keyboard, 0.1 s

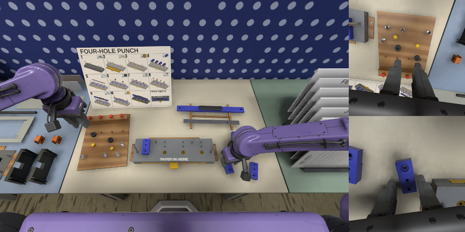R 226 672 208, 0 100 0, -98 0 -19, 40. L -327 498 291, 0 100 0, -100 0 0, 23. Base. Head 0 57. Camera 717, 0 84 54, 100 0 0

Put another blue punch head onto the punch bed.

R> f6
